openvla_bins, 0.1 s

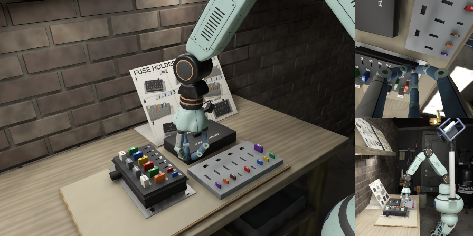R 33 102 791, -2 90 44, 33 42 -85, 11, tips 0 -14 146, 10 8 145, -11 8 145. Base. Camera 555, -6 -89 -44

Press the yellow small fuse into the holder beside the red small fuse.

146 125 132 130 152 139 25 128 128 128 129 128 128 128 128 128 128 128 128
